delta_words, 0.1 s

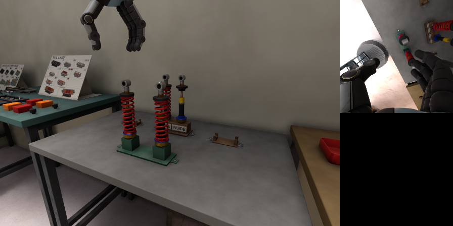R -162 -44 563, 1 100 0, 81 0 59, 90, tips 0 -57 176, 30 55 178, 0 56 178, -30 55 178. Camera 343, 0 30 95, 100 0 0

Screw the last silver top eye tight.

done
